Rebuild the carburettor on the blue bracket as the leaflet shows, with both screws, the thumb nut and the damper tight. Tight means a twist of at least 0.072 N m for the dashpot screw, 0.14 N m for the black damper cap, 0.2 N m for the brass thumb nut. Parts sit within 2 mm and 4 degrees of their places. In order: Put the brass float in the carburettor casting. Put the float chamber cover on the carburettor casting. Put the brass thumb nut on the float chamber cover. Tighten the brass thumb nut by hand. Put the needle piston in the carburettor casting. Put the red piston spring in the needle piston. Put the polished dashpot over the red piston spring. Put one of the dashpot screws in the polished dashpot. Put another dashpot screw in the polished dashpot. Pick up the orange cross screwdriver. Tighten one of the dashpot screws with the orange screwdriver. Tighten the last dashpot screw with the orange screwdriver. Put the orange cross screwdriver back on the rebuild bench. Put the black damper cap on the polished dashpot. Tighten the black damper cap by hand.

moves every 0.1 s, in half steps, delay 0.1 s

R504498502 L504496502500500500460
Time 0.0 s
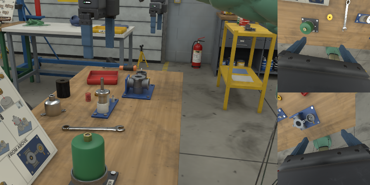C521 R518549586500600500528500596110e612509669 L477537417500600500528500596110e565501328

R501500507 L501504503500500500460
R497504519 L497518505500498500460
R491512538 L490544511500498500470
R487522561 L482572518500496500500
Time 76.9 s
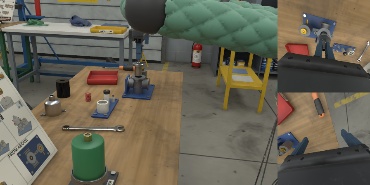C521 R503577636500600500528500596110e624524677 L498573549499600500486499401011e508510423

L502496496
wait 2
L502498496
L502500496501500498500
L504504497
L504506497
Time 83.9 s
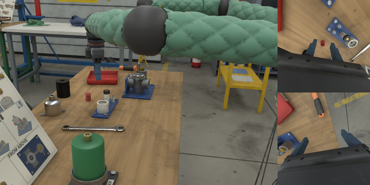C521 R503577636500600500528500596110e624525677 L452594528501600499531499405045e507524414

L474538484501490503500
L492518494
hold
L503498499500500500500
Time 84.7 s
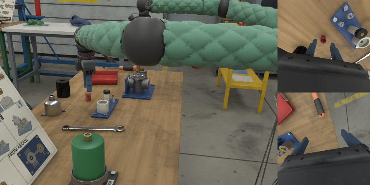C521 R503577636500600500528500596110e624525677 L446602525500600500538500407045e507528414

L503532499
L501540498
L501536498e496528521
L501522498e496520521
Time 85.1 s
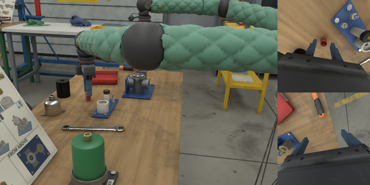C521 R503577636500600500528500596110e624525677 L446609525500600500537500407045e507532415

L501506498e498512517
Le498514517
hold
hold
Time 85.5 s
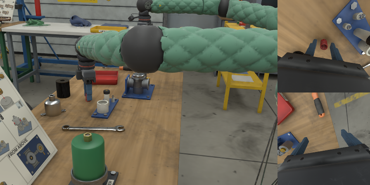C521 R504577636500600500528500596110e624525677 L446611525500600500538500407045e507532416

hold
hold
L502498496500500500460
L502498496500500500460
L501496498500500500460
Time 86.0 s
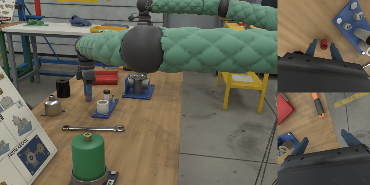C521 R503577636500600500528500596110e624524677 L446611525500600500537500407037e507532415

L503496499500500500474
hold
hold
hold
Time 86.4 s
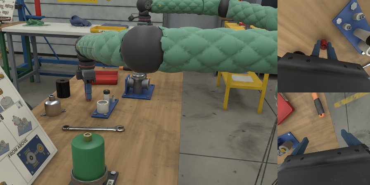C521 R503577636500600500528500596110e624524677 L446611525500600499537499407022e507532416

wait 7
L503484499
L506470501500502500500
L523450507500506500500
L544434516500512500500e500476509
L565422527500520500500e501466512
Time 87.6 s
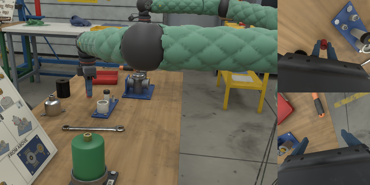C521 R503577636500600500528500596110e624524677 L449604527500600499535500406022e507528414

L581418535500524500500e502464514
L590420540500528500500e501468521
L593420541501530498500e501470521
L600424542501532498500e500472527
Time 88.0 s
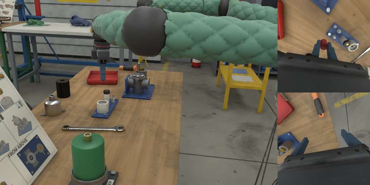C521 R504577636500600500528500596110e624524677 L466588535499600500517500401022e508518415

L601428541501532498500e500474531
L602434542498530499500e500476536
L598442542498526499500e499478540
L583462536501518498500e499486538
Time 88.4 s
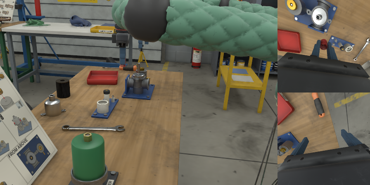C521 R504577636500600500528500596110e624524677 L487574544499600499495499400022e508511420

L565478527501512498500
L540498514500508500500
L521512507
hold
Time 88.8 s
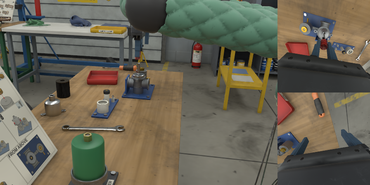C521 R503577636500600500528500596110e624524676 L498571549499600499486499401022e508510423

L503502499
hold
hold
L500508496
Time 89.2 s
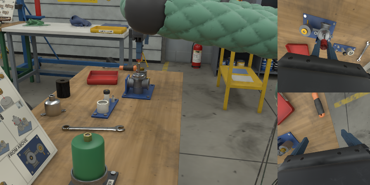C521 R503577636500600500528500596110e624524677 L499572549499600499486499401022e508510423

L498520495
L500530496
L502532496
L502534496
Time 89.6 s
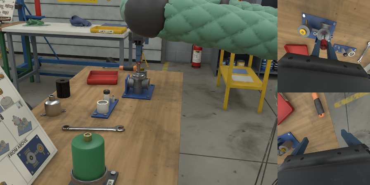C521 R503577636500600500528500596110e624524677 L498577549499600499486499401022e508514423

L501534498e495522513
L501530498
L504526497
L504518497
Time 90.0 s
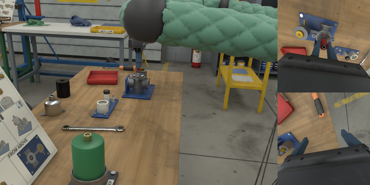C521 R503577636500600500528500596110e624524677 L498585549499600499486499401022e507517423

L502510496
hold
L501500498
hold
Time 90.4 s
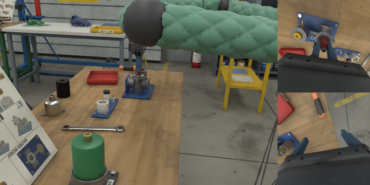C521 R503577636500600500528500596110e624524677 L498587549499600499486499401022e507518423

hold
L502496496500500500540
L502496496500500500540
L501496498500500500540
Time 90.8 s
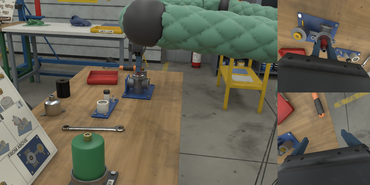C521 R503577636500600500528500596110e624524677 L498587549500600499486499401039e507518423

L501496498500500500531
hold
hold
hold
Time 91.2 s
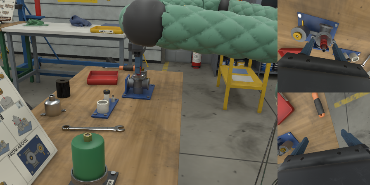C521 R503577636500600500528500596110e624524677 L498587549500600499486499401062e507518424

hold
hold
L501484498
L501468498
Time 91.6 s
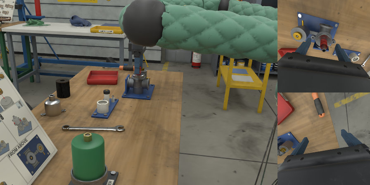C521 R503577636500600500528500596110e624524677 L498587549500600499486499401081e507518424

L502450496
L498440495501498498500e504476502
L481450484501488498500e504480497
L460464468500474500500
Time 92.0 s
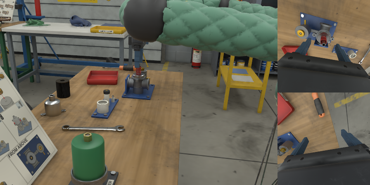C521 R503577636500600500528500596110e624524677 L498577548500600500488500401081e508512422

L434482448500456500500
L412490434502440501500
L400500424502426501500e504508462
L398504423499416502500e504504471
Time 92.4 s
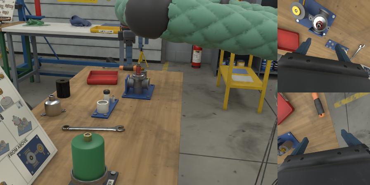C521 R503577636500600500528500596110e624524676 L482574537500600500524500403081e510512412

L399506425499410502500e503506477
L399510425499406502500e502514479
L403514427500408500500e500516487
L400516424500406500500e499520488
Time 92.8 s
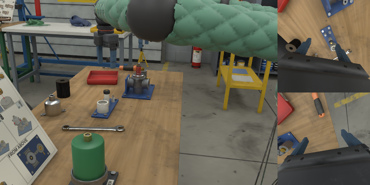C521 R504577636500600500528500596110e624525677 L461576522500600500578500438081e511512405

L403518425501408503500e497518496
L403520425499410502500e495520504
L401522426499414502500e494524512
L399528425499418502500e490530520
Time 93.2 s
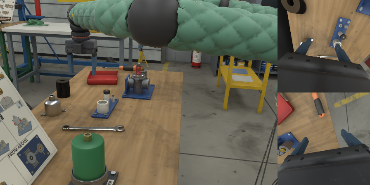C521 R503577636500600500528500596110e624525677 L442580508500600500600500492081e511514402

L412532434502432501500e491530522
L425534441502444501500
L449530460499462502500
L472524476499478502500
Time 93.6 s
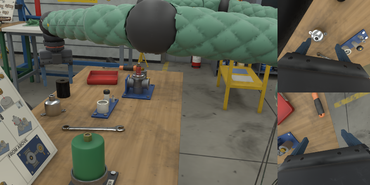C521 R503577636500600500528500596110e624525677 L421588493501600500589499546081e510519403

L491514491
hold
hold
L503496499500500500500
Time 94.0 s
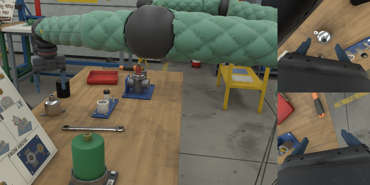C521 R504577636500600500528500596110e624525677 L419591492500600500586500551081e510520403

L503498499
L501508498
L501522498
L501540498
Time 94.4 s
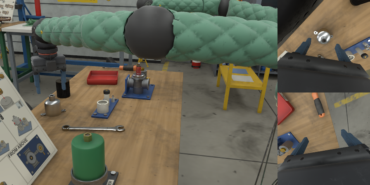C521 R503577636500600500528500596110e624525677 L419594492500600500586500551081e510522403

L500550500e490536528
L501552498e490534528
L503544499e491532527
L504530497e492528525
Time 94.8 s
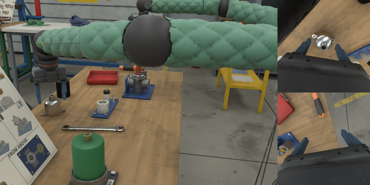C521 R503577636500600500528500596110e624524677 L419604492500600500586500551081e509526404

L504520497
hold
L503500499
hold
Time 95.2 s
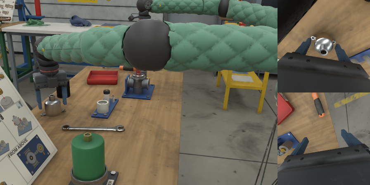C521 R503577636500600500528500596110e624524677 L419607492500600500586500551081e509528404

hold
L501498498500500500460
L501498498500500500460
L502498496500500500460
L502496496502500501460
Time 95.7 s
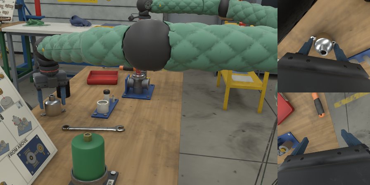C521 R503577636500600500528500596110e624524677 L419607492500600500586500551059e509528405

L502496496502500501490
L501496498500500500490
L501496498500500500490
hold
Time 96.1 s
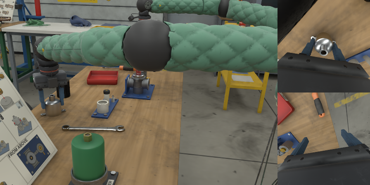C521 R503577636500600500528500596110e624524677 L419607492500600500586500551059e509528404

hold
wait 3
L504484497
L506470501500498500500
L521452511500494500500
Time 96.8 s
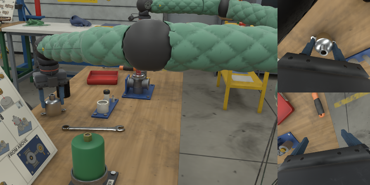C521 R503577636500600500528500596110e624524677 L419605492500600500586500552059e509527404

L541438526500488500500e501474512
L564430542500480500500e500466513
L582430556500474500500e503464513
L590436560500472500500
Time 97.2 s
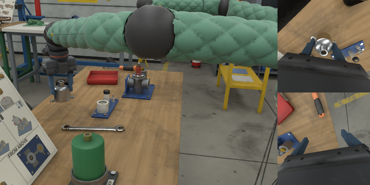C521 R504577636500600500528500596110e624525677 L431592501500600500578500562059e511518402

L593440564500470500500
L596444567501466498500
L597448566499466497500e497474532
L600450568501464498500e496470538
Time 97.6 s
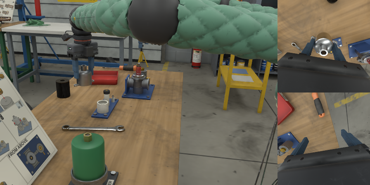C521 R503577636500600500528500596110e624525677 L451581515500600500561500579059e512510403

L599452569501464498500e498470539
L599456569501466498500e497474546
L601456570501466498500e498468553
L601460570500466500500
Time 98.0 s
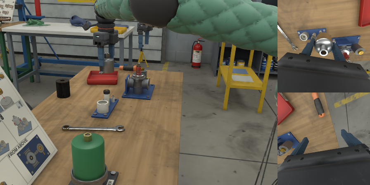C521 R503577636500600500528500596110e624524677 L472572530500600500539500592059e512501410

L602464568500470500500
L598470567501474498500
L592478561501476498500e498482560
L572492548501482498500e498488553
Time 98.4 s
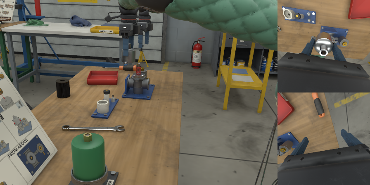C521 R503577636500600500528500596110e624524677 L492566544500600500520500598059e513495420

L552506534500488500500
L527528514
L510542503
L501542498
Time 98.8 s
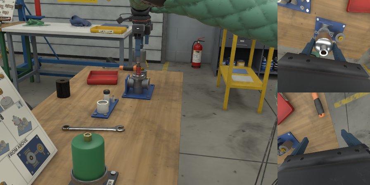C521 R504577636500600500528500596110e624524676 L499570549500600499514501599059e512494424

L501528498
L502512496502500501500
hold
hold
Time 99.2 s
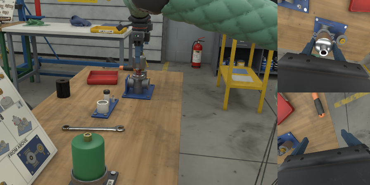C521 R504577636500600500528500596110e624524677 L499576549500600500514500599059e511498424

hold
hold
L501500498
L501502498
L501504498e497506514
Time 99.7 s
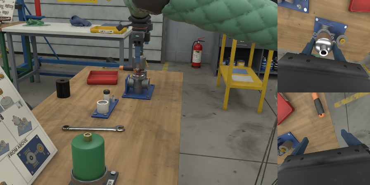C521 R503577636500600500528500596110e624524677 L499576549500600500514500599059e511499424

L501506498
L501506498
L502508496
L502508496
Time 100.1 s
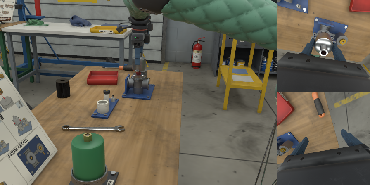C521 R504577636500600500528500596110e624524677 L498578549500600500515500599059e511499425

L502508496
L501506498
L501506498
L501506498
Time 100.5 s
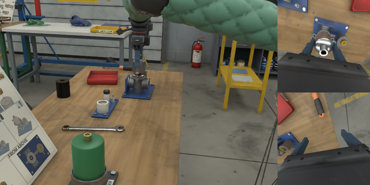C521 R503577636500600500528500596110e624524677 L498580549500600500514500599059e510500425

L502506496
L502506496
L502506496
L503508499
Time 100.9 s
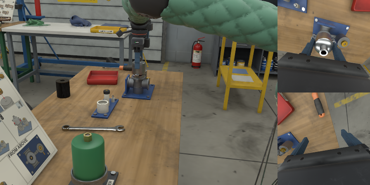C521 R503577636500600500528500596110e624524677 L498583549500600500514500599059e510501425

L503508499
L501508498
L501496498
hold
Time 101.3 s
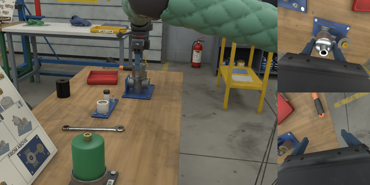C521 R504577636500600500528500596110e624524677 L498584549500600500514500599059e510502425

hold
hold
hold
hold
hold
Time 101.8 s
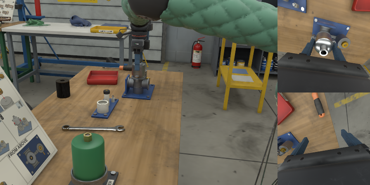C521 R503577636500600500528500596110e624524677 L498584549500600500514500599059e510502425

L502494496
hold
L504494497500498500500
hold
L504498497
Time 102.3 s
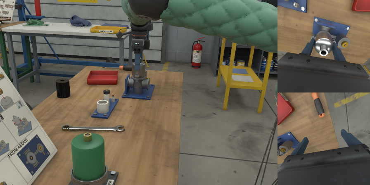C521 R503577636500600500528500596110e624524677 L499583549500600500514500599059e510502425

L502504496
L501506498
L502496496
hold
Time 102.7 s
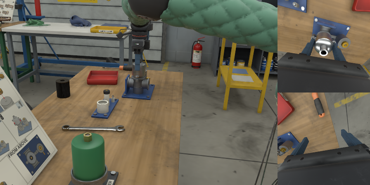C521 R504577636500600500528500596110e624524677 L499584549500600500514500599059e510502425

L501496498
hold
hold
hold
hold
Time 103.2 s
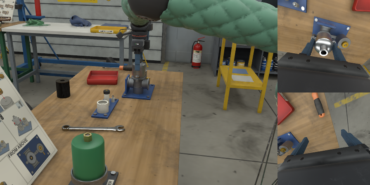C521 R503577636500600500528500596110e624524677 L499584549500600500514500599059e510502425

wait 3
L502498496
hold
L504496497
hold
L503496499
